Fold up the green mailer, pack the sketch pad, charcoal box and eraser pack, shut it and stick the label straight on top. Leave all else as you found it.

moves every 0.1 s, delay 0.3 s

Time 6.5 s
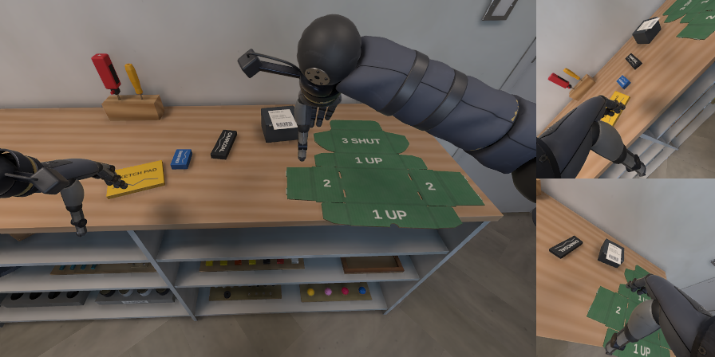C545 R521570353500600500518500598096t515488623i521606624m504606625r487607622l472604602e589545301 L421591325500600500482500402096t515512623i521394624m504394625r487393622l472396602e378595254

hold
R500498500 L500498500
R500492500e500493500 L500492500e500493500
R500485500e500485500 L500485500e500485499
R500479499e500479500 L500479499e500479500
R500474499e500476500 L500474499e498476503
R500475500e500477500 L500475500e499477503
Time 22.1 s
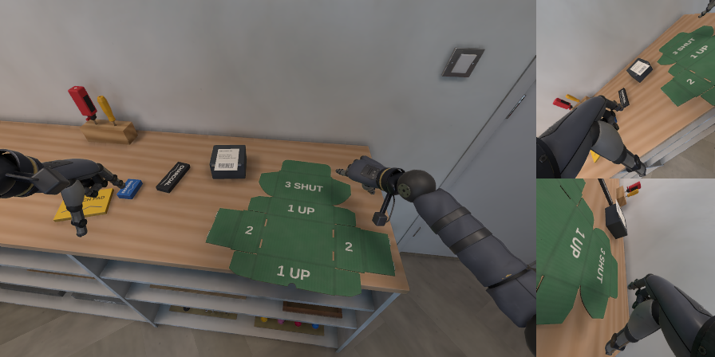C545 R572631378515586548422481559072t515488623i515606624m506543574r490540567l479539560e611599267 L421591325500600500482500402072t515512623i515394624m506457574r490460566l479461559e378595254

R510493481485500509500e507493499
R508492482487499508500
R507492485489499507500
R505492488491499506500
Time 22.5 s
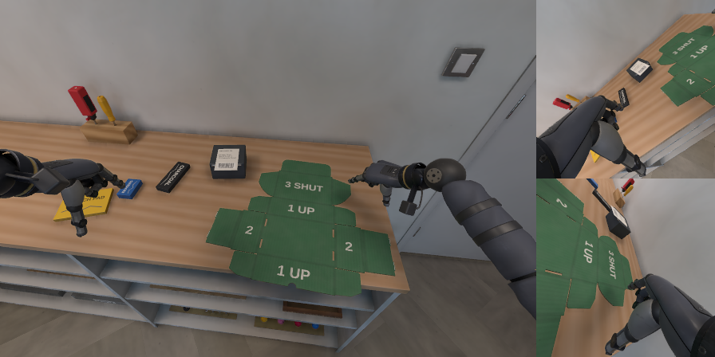C545 R578630368502597523425486565072t515488623i515606624m506543574r490540567l479539560e614595267 L421591325500600500482500402072t515512623i515394624m506457574r490460566l479461559e378595254

R503493490494499505500
R502495493496499504500
R501498496
R501499498499500501500
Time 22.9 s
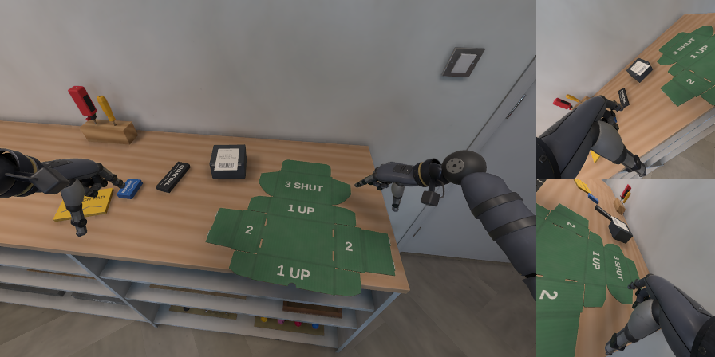C545 R579627362493599510426488566072t515488623i515606624m506543574r490540567l479539560e616593266 L421591325500600500482500402072t515512623i515394624m506457574r490460566l479461559e378595254

R500500499
R500500500
hold
R498502501t500503501i500497501 L502501501500501500500t500497501i500503501
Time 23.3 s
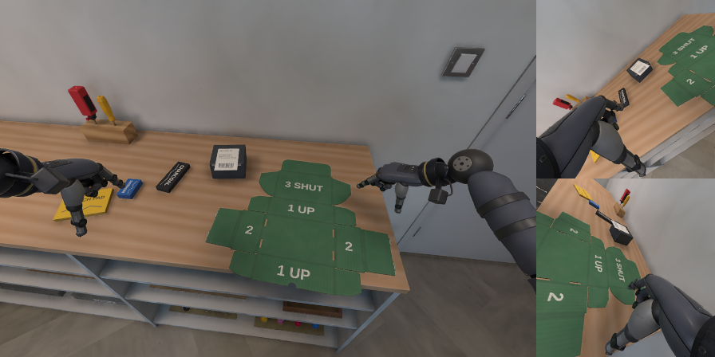C545 R580626360491599508426488566072t515488623i515606624m506543574r490540567l479539560e617593266 L421591325500600500482500402072t515512623i515394624m506457574r490460566l479461559e378595254

R487515503t500511501i500489501 L513508510501506500500t500489501i500511501
R475529505t500511501i500489501 L526517521501512499500t500489501i500511501
R479525505t500512500i500487497 L534522528501515499500t500488500i500513497
Rt500509496i500487488 L535523530502516498500t500491496i500513488
R499501500t500511490i500486483 L536523528502516498500t500489490i500514483e505498523
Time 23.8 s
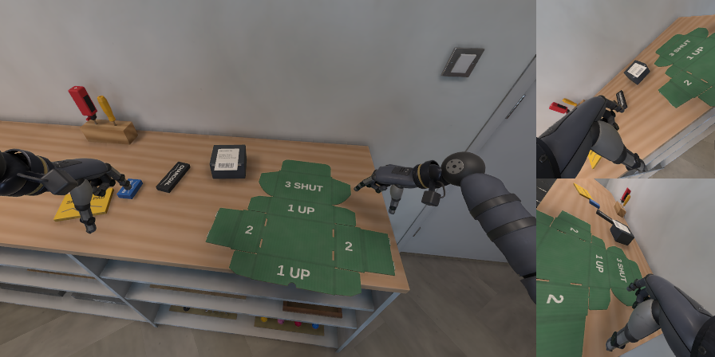C545 R574632362491599508426488566057t515497625i516595625m506543574r490540567l479539560e613595268 L426595329501600500473501404057t515503625i516405625m506457574r490460566l479461559e378593257

Rt501512483i501491486 L536522527502516498500t501488483i501509486e511505527
Rt500510486 L536522528503516498500t500490486e517512529
Rt500504492 L536523529503516498500t500496492
Rt499501499i500498499r500500499l500500499 L536523529502516498500t499499499i500502499
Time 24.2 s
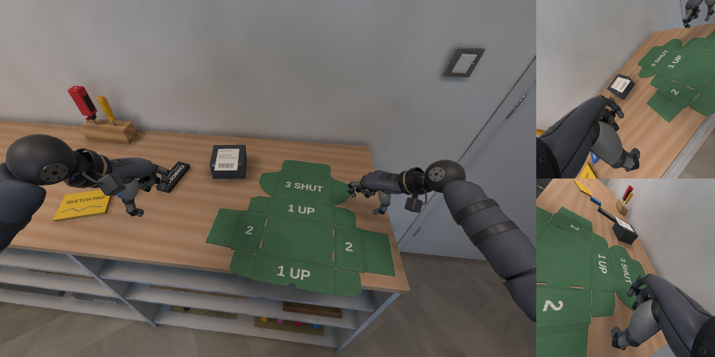C545 R572635362491599508426488566034t516512615i516578609m506543574r490540567l479539560e612597268 L441605341503600501451502413034t516488615i516422609m506457574r490460566l479461559e379592267

Rt500506499i500493499m500500498r500500497l500500498 L536523528502516498500t500494499i500507499m500500498r500500498l500500498
Rt500501499i499500500m500501500r499500500l500499500 L536523528502516499500t500499499i499500500m500499500r500499500l500500501
Ri500502501r500500501l500500501 L536522528503516499500i500498501m500500501r500500501l500500501
Rm500500501r500500501l500500501 L536522528502516498500m500500501r500500501
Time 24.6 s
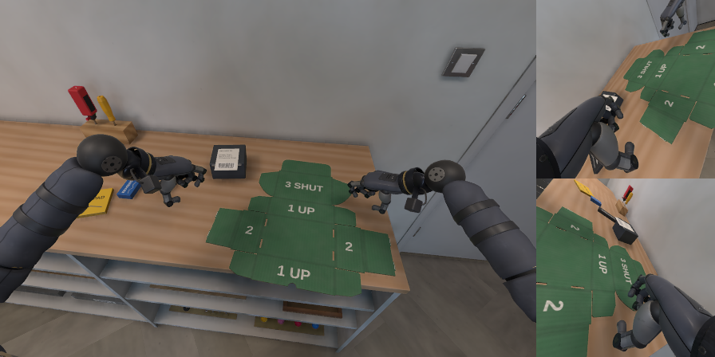C545 R572635362491599508426488566027t516517608i516575607m506543574r490540566l479539559e612597267 L456614353506600503433506426027t516483608i516425607m506457574r490460566l479461559e390598279

L536523528502516498500
L536523528502516498500
L536522528502516498500
L535522528502515499500
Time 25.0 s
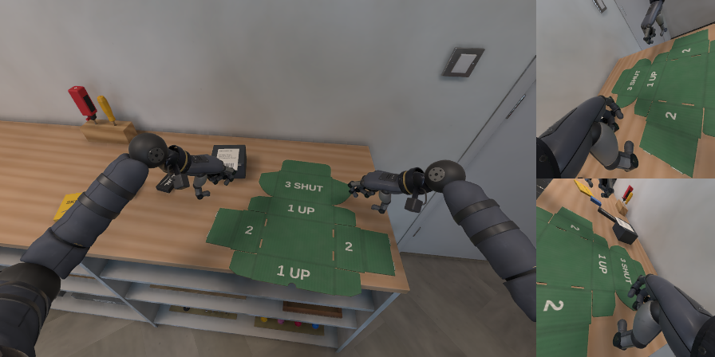C545 R572635362491599508426488566028t516517606i516576608m506544574r490540566l479539560e612597267 L472624365508600503417508445028t516483606i516424608m506456574r490460566l479461560e404603291

L533521527503515499500
L522514517502510499500
L508505506
L500500500
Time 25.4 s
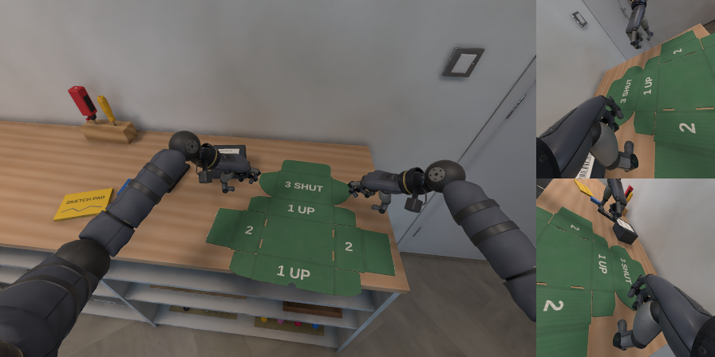C545 R572635362491599508426488566028t516517606i516576608m506543574r490540566l479539560e612597267 L487634377511599503407511465028t516483606i516424608m506456574r490460566l479461560e420603302

hold
hold
hold
hold
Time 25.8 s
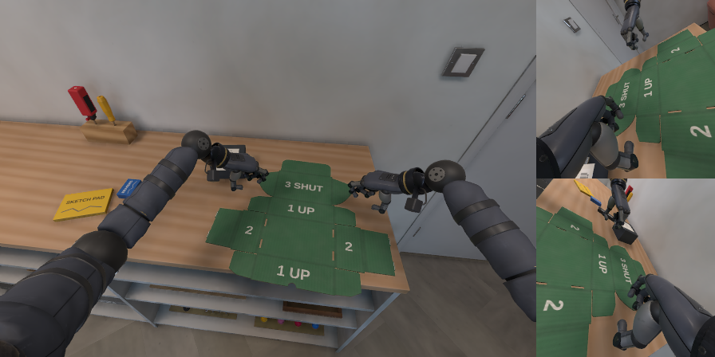C545 R572635362491599508426488566028t516517606i516576608m506543574r490540566l479539560e612597268 L489635379511599504406512469028t516483606i516423608m506456574r490460566l479461560e423603304

R501500500
hold
hold
hold
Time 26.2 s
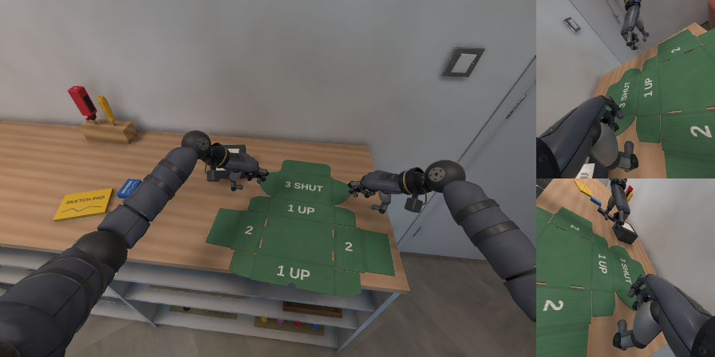C545 R572635362491599508426488566028t516517606i516576608m506543574r490540566l479539560e612597267 L489635379511599504406512468028t516483606i516423608m506456574r490460566l479461560e423603304

R496514502 L503514500
R492528503 L506528500
R490534503 L507534499
R491531503 L506531500
R493526502 L505526499
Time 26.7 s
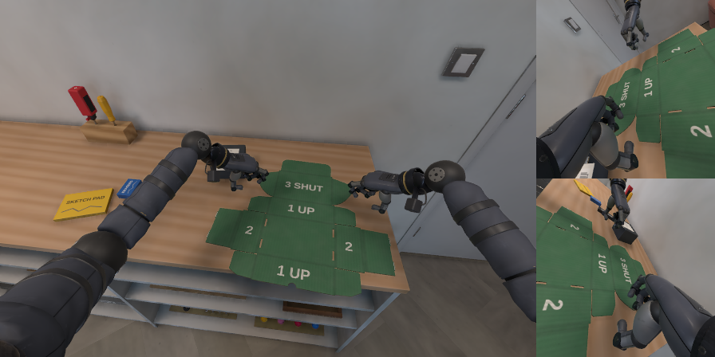C545 R571639363491599508426488566028t516517606i516576608m506543574r490540566l479539560e610599268 L490639379511599504406512468028t516483606i516423608m506456574r490460566l479461560e425605303

R496520501 L503520499
R498515500 L502515499
R499511500 L501511500
R499508500 L500508500
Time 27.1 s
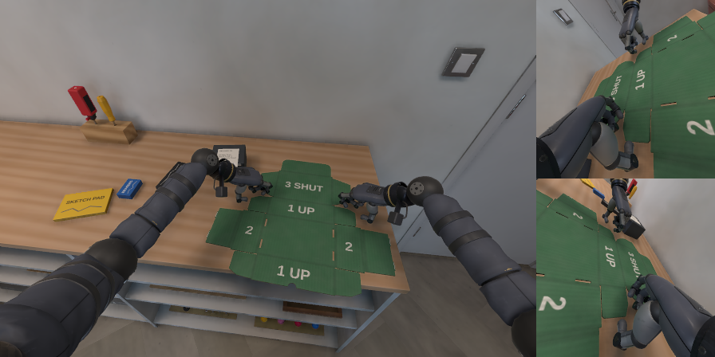C545 R568651364491599508426488566028t516517606i516576608m506543574r490540566l479539560e605603269 L492651379511599504406512468028t516483606i516423608m506456574r490460566l479461560e428608302

R499508500499499500500 L500508500
hold
Lt501501501
R500507501t502499501
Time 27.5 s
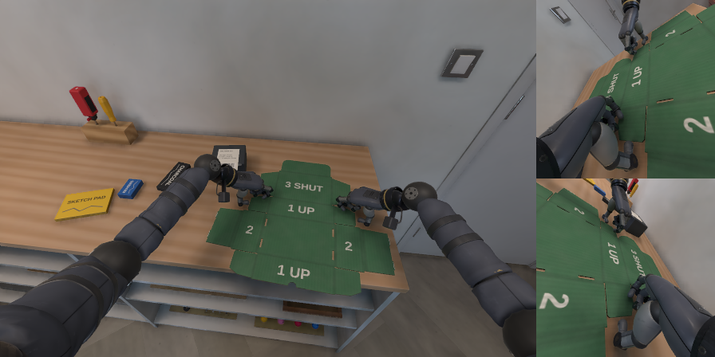C545 R568654365491599509426488566027t515518606i516576608m506543574r490540566l479539560e605603271 L493654380511599505406512468027t515482606i516423608m506456574r490460566l479461560e429608303

Rt502498501 Lt502502501
R499507501
R497506501 L503506500
R495505502 L505505500
R493503503 L507504499
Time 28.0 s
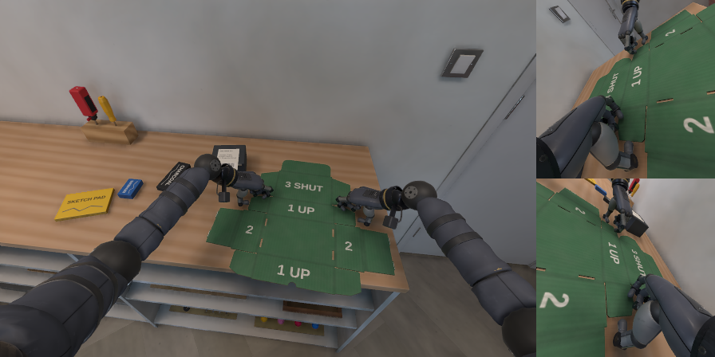C545 R568653365492599508425488565027t516518606i516576608m506543574r490540566l479539560e605603271 L493653379511599505406512468027t516482607i516423608m506456574r490460566l479461560e429608303

R492502503 L507502499
R494499502 L506499499
R494495501 L506495499t502499499
R494491501t502503499 L506491499500499499500t502498499
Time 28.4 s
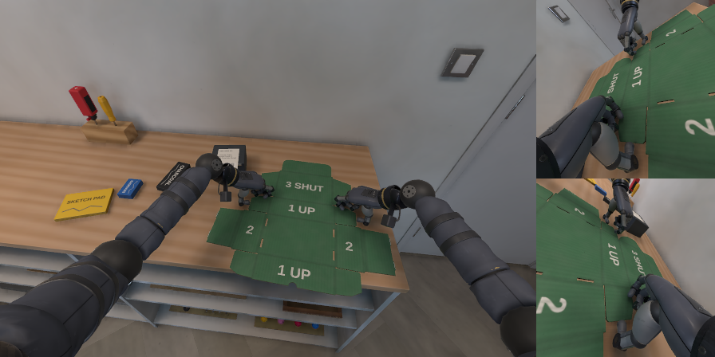C545 R567653365492599508425489565030t516515607i516576608m506543574r490540566l479539560e604603271 L494653379510599504406511468030t515485607i516423608m506456574r490460566l479461560e430608303

R494487501 L506487498t503496498
R491484501t503505498 L508485497
R489484501t503505497 L510485497t504495498
R490490501t504506497 L509490498t505495497
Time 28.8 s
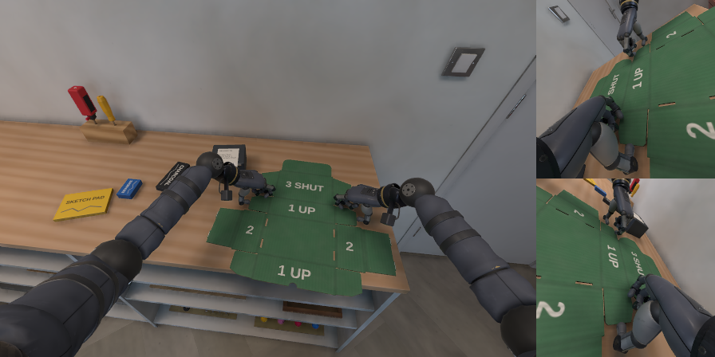C545 R566651365491599507425489565031t514514608i516576608m506543574r490540566l479539560e605602270 L494651378510599504406511468031t514486608i516423608m506456574r490460566l479461560e429608302

L507497498t505495497
Rt504505497
Rt504504498
Lt505497498
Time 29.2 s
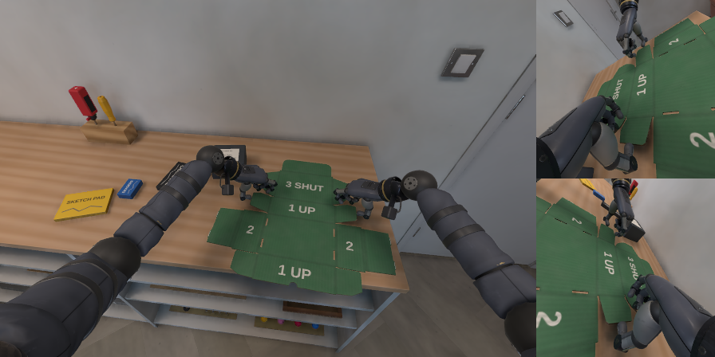C545 R565645365492599508425489565029t515516607i516576608m506543574r490540566l479539560e605601272 L496645379510599505406511468029t515484607i516423608m506456574r490460566l479461560e429607304

Rt504503498
Rt504502498
Lt505499499
hold
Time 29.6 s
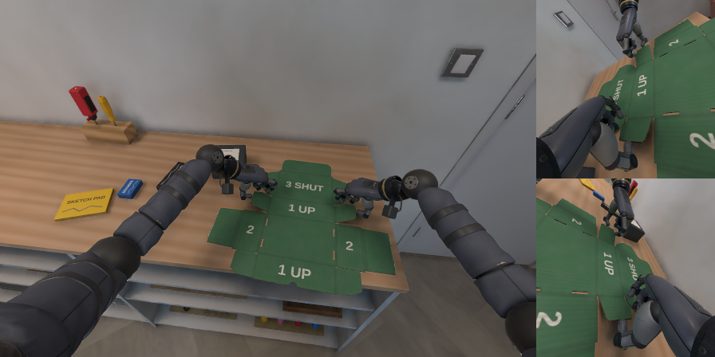C545 R565645366492599508425489565027t515518606i516576608m506543574r490540566l479539560e605601272 L495645379510599505406511468027t515482606i516423608m506456574r490460566l479461560e429607304

Rt504501499
R491502502 L510502498
R486496504 L516496498t505500499
R480491505t504501499 L523491497
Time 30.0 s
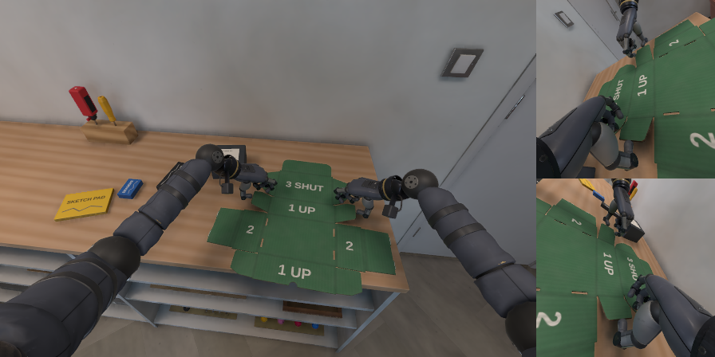C545 R565645366492599508425489565027t516518606i516576608m506543574r490540566l479539560e605601272 L495645379510599505406511468027t516482606i516423608m506456574r490460566l479461560e429607304

R475491506t503501499 L528491495
R472496507 L531496494499499499500
R470501507500503500500t502499500 L532502495499497499500t503501500
R472508508500508500500t500497501 L529509496499492500500t502503501
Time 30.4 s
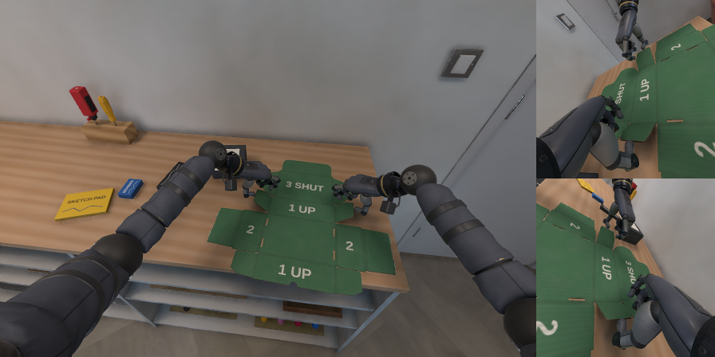C545 R561640367491599508425488565026t517519606i516576608m506543574r490540566l479539560e604600275 L500640379511599505406512468027t517482606i516423608m506456574r490460566l479461560e432605306

R476515508500513500500t499496501 L525516498500486500500t500504501
R480521508500517500500t498496501 L521519500500483499500t499504501
R485519506501519500500t498498500 L515518500501482499500t498503500
R492520503501519500500e490511495 L509519500501481500500t498502500
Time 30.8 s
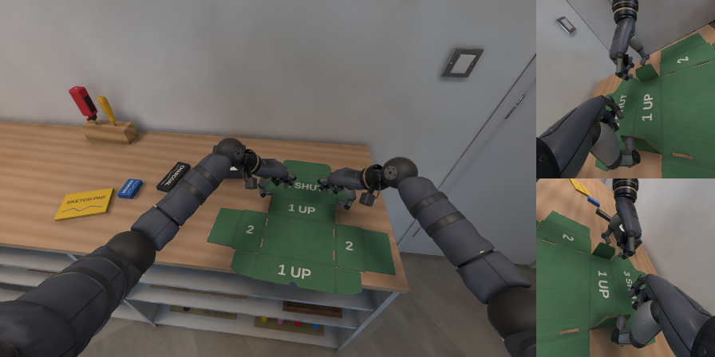C545 R549640369492599508430489570026t519519606i516577608m506543574r490540566l479539560e599602277 L512640376510599504409511461026t520481606i516423608m506456574r490460566l479461560e438608305

R498520503501518501500t499499500 L503520502501481500500t497501500
R502516503501515500500t499499500 L500517503501485500500
R502510501500508500500 L498510502500492500500
R502495500500500500500t499499500 L498495501500500500500t499500499
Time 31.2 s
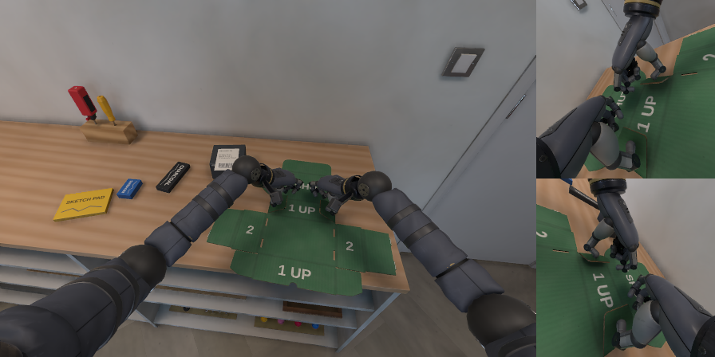C545 R544648372494599510451488587028t517517607i516577608m506543574r490540566l479539560e594607275 L518648376509599507423512438029t518484607i516423608m506456574r490460566l479461560e442613299

R504477498500494500500 L495478500500506500500t499500499
R507464495500490500500 L492464499500510500500
R508463490500488500500t500500499 L489463494500512500500
R508471480500485500500t500501500 L485471484500516500500t501500500
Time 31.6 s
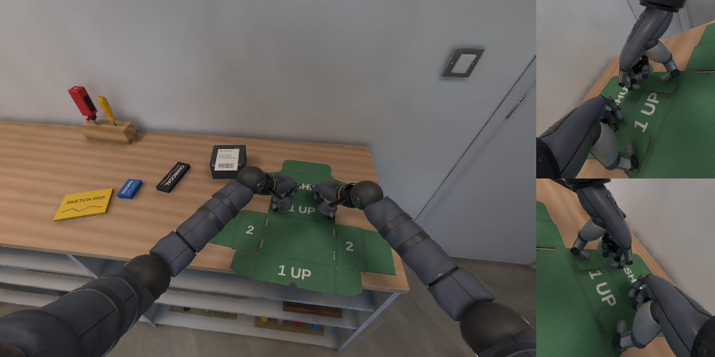C545 R545649372495599511459488590029t516516607i516577608m506543574r490540566l479539560e595607274 L517649377509599508428512432029t516484607i516423608m506456574r490460566l479461560e441613299

R509484465500480500500 L478484471500520500500
R510494453500477500500 L473493461500523500500
R510498449499475500500 L472497456500524500500
R509500449499476500500 L473500456499524500500
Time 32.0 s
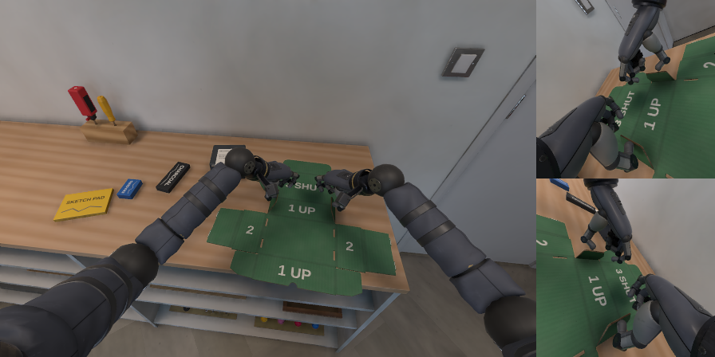C545 R548636365493599510442488580028t516517607i516577608m506543574r490540566l479539560e604602271 L512636372510599507416512448028t516483607i516423608m506456574r490460566l479461560e432610300

R509504450499477501500 L473505457499523500500
R510509451499478501500 L473509458499522500500
R510513451499479500500 L473513459499521500500
R509517452499481500500 L474516460499519500500
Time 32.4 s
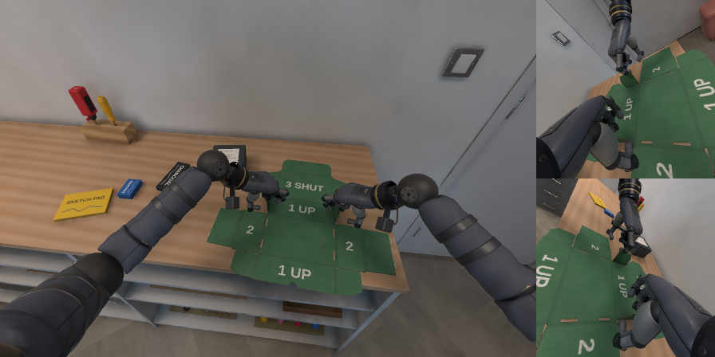C545 R552635344491599507418488555028t516517607i516577608m506543574r490540566l479539560e616600259 L500635354512599503403512479028t516483607i516423608m506456574r490460566l479461560e416610294

R508519455499482500500 L475519461499518500500
R507522463500486500500 L479522468499514500500
R504526475500492500500 L487526479499508500500
R502523487499497500500 L494523488
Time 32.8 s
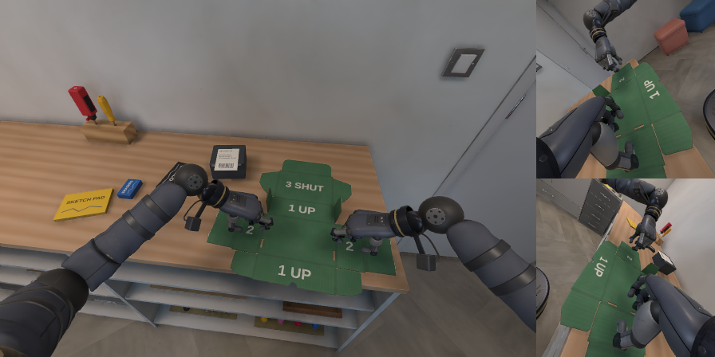C545 R556640324489599504405488529028t516517607i516577608m506543574r490540566l479539560e622599247 L489640336512599500401512508028t516483607i516423608m506456574r490460566l479461560e405609285

R501513495 L498513495
R500504499
hold
hold
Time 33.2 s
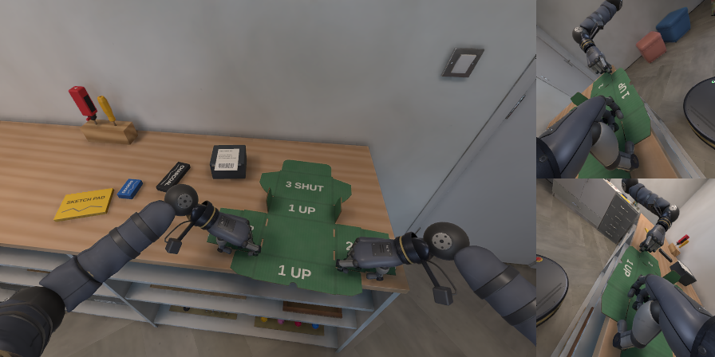C545 R558650314488599502402488519028t516517607i516577608m506543574r490540566l479539560e623600242 L484650328512599498403513518028t516483607i516423608m506456574r490460566l479461560e402610279

hold
hold
R499499500
hold
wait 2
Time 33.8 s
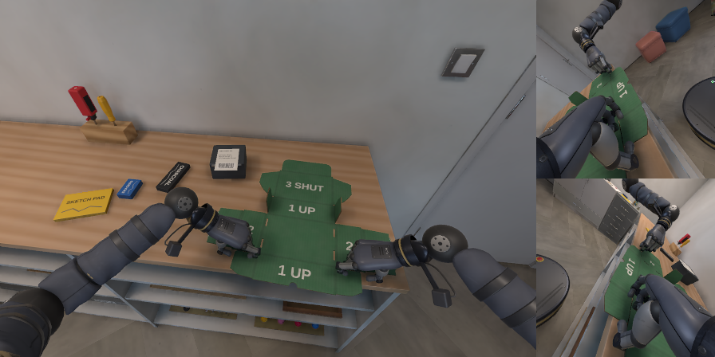C545 R558650314488599502403488519028t516517607i516577608m506543574r490540566l479539560e623600242 L484650328512599498402512518028t516483607i516423608m506456574r490460566l479461560e402610279

R500504500 L500504500
R499508500 L500508500500501500500
R499510500 L501510500
R499508500 L501508500
R497505500 L503505499
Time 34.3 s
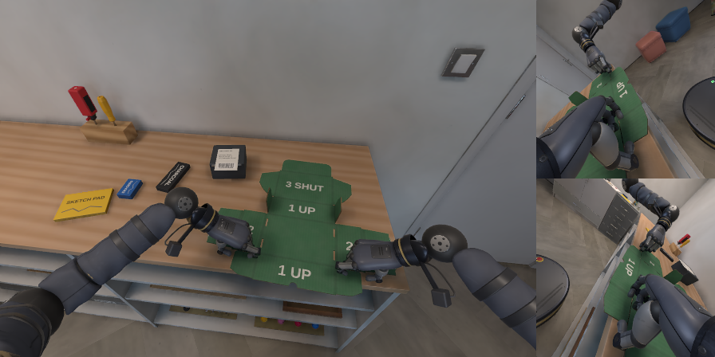C545 R557651314488599502403488519028t516517607i516577608m506543574r490540566l479539560e622601242 L484651328512599498403512518028t516483607i516423608m506456574r490460566l479461560e402611279

R495502501 L505502499
R494501501 L507502498
R494501502 L507502499
R495498501 L506499499t499499500
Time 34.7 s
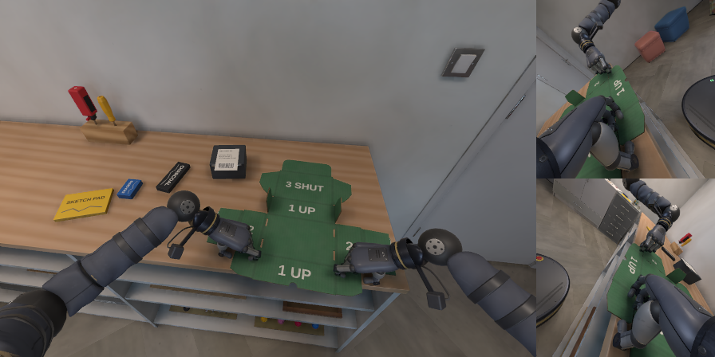C545 R556653314489599502403488519028t516517607i516577608m506543574r490540566l479539560e621602242 L485653328512599498403512519028t516483607i516423608m506456574r490460566l479461560e403612280

R496494500t500502499 L505495499
R496490501 L505491499t499497499
R494487501t499504498 L505487498t499496498
R492485501 L507485497
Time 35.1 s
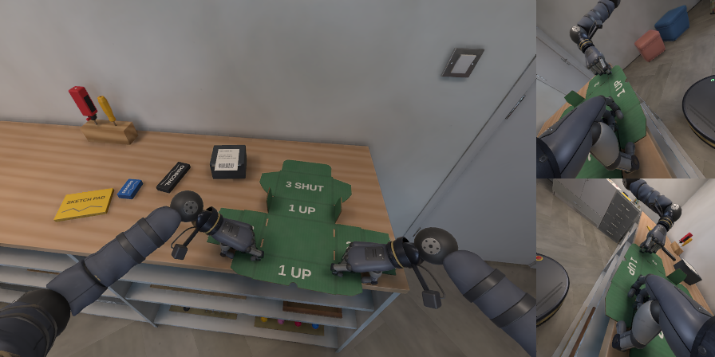C545 R555653314489599502402489519031t516514608i516577608m506543574r490540566l479539560e621602243 L486653328511599498403511519030t517486608i516423608m506456574r490460566l479461560e404612280

R491485501t498505497 L509485497t499495497
R491490501t498506497 L508491498t499494497
L507497498
Rt498506497 Lt498494497
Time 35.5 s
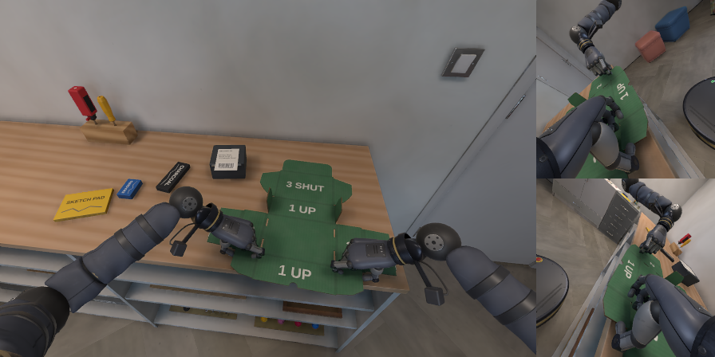C545 R554648315489599502402489519031t517514608i516577608m506543574r490540566l479539560e622601244 L487648328511599498402511519031t516486608i516423608m506456574r490460566l479461560e404611282

Rt498506497
Rt498506497 Lt498494497
hold
hold
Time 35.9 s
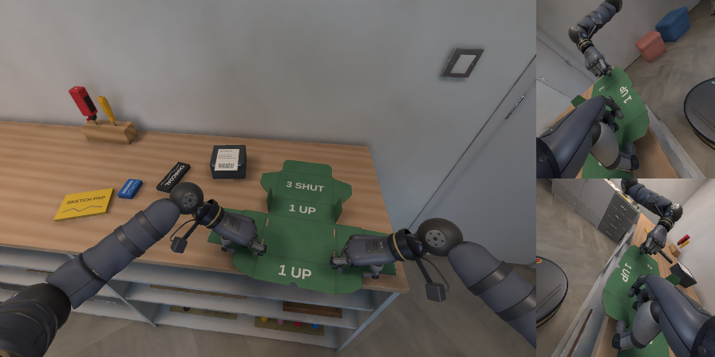C545 R554646315490599502402489519029t517516607i516577608m506543574r490540566l479539560e622600245 L487646328511599498402511519029t516484607i516423608m506456574r490460566l479461560e404610282

hold
R494503501t497505497
R492500502500503502500 L509500499499497499500
R487494505500510502500 L515494500499490499500
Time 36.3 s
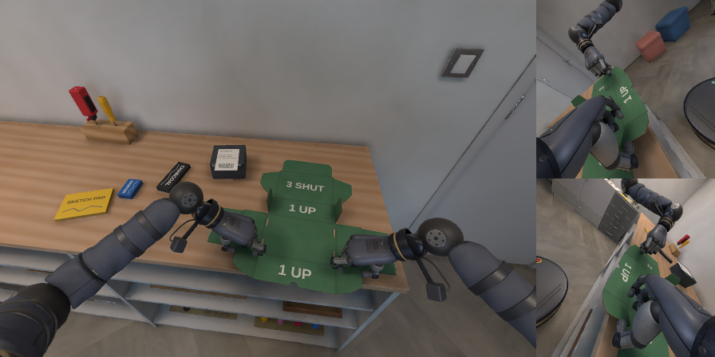C545 R554645315490599503402490519028t517517606i516577608m506543574r490540566l479539560e622600245 L487645328511599498402511519028t516483606i516423608m506456574r490460566l479461560e404610283

R482490507500515501500t497504498 L521491500499485499500e508509495
R479491509500518501500 L525492500499483498500
R478495511500519502500 L526496501499482498500
R480499512499519502500t499500500 L525500503499481499500t500499500
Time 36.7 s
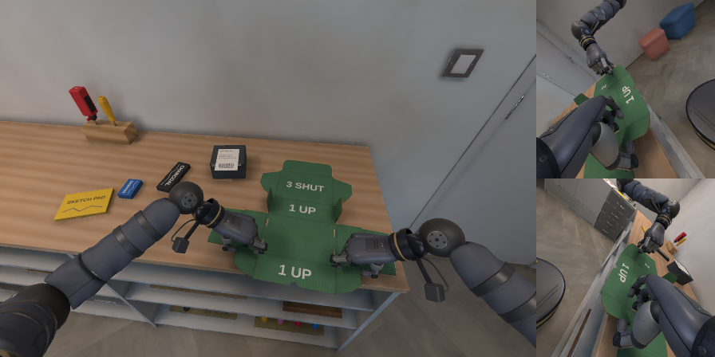C545 R552642316490599504405489529026t516519606i516577608m506543574r490540566l479539560e623600245 L490642329511599500401511509027t516482606i516423608m506456574r490460566l479461560e405611282

R481502512499519501500t500498501 L524503503499481499500t500502501
R480500509500519501500t502496502 L522500501500481499500t501504502
R480503505501519501500 L519503498501481499500t501504502
R483509505501519500500t502497501 L517509499501481500500t501503501
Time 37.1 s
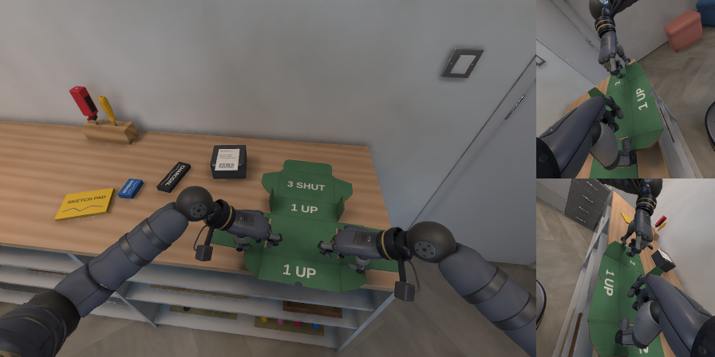C545 R544640319490599506416489554024t514521605i516577608m506543574r490540566l479539560e618604244 L499640328511599502402512482023t515478605i516423608m506456574r490460566l479461560e410616279

R488515507500519500500 L514515501500481500500
R492518507500519500500 L510518502500481500500
R497519505501519499500 L505519503500481500500
R500519502501518499500 L501519502501481500500
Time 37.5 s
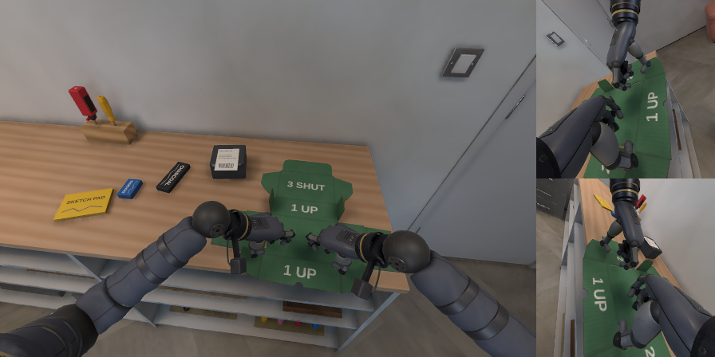C545 R536642323492599509435488575028t516517607i516577608m506543574r490540566l479539560e610613245 L507642329511599505411512456027t516482606i516423608m506456574r490460566l479461560e418623274

R502516501500515500500 L498516502501485500500
R502509501500508500500 L498509501501492500500
R503494500500500499500 L498494501500500501500
R505474497500494499500 L495475499500506501500
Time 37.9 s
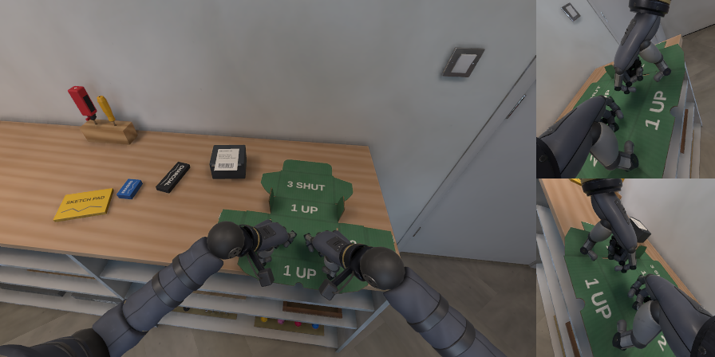C545 R535650325494599511457488590028t516517607i516577608m506543574r490540566l479539560e601621239 L509650330509599508427512433028t516483606i516423608m506456574r490460566l479461560e424628265

R509462495501489500500 L489462500500511500500
R515463495500485500500 L484463502500515500500
R525473497499481500500 L476473507500519500500e472480523
R537486501499476500500 L466486515499524500500e465475520
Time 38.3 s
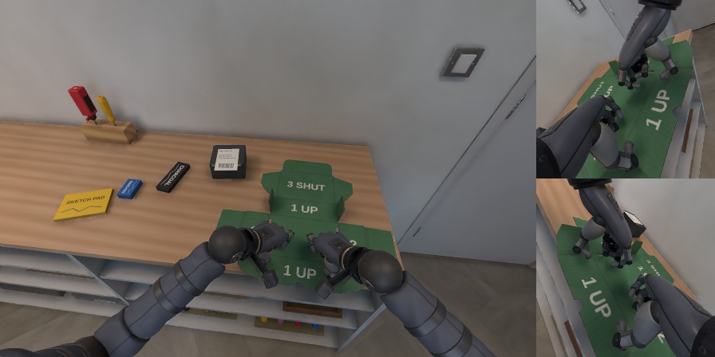C545 R537645324495599511456488589028t516517607i516577608m506543574r490540566l479539560e606617241 L507645329509599508425512435028t516483606i516423608m506456574r490460566l479461560e421626269

R546496503500473500500 L459495521499527500500
R550499505500473501500 L456499523500527500500
R551503506500474501500 L456503524500526500500
R550509508500475501500 L457509526499526500500
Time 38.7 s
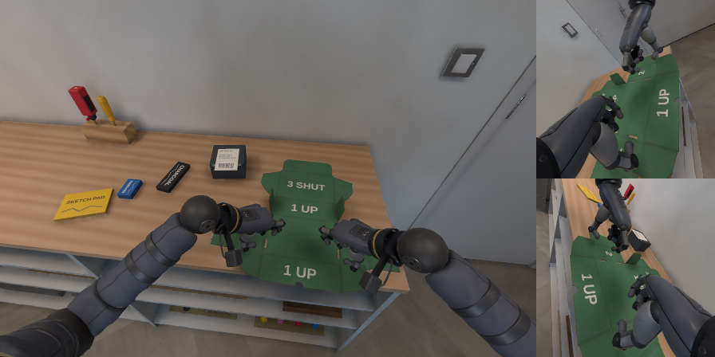C545 R549635323493599508431489571028t516517607i516577608m506543574r490540566l479539560e622602242 L495635334511599505409512460028t516483606i516423608m506456574r490460566l479461560e408615278

R549515509500476500500 L458514527499524499500
R547519510500477500500 L460519527500522499500
R538523510500481500500 L468523524500518500500
R523527509500489500500 L482528517500511500500
